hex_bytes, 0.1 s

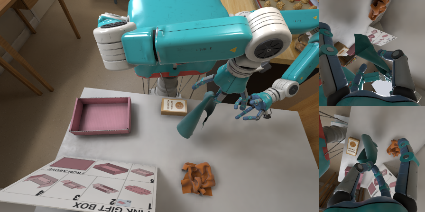R 197 389 241, 0 100 0, -46 0 -89, 0, tips 0 -5 124, 76 0 121, 0 7 124, -75 0 122. L 370 561 273, -86 25 -44, 46 0 -89, 40, tips 0 27 123, 96 0 108, 0 -26 123, -96 0 109. Base. Camera 1488, 4 88 47, 100 -5 0

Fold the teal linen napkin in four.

7FE8237FF7FF8018D2FFF800800800800800800800800800800800800800800800800800800AF4800800800800800800800800800800800800800800800
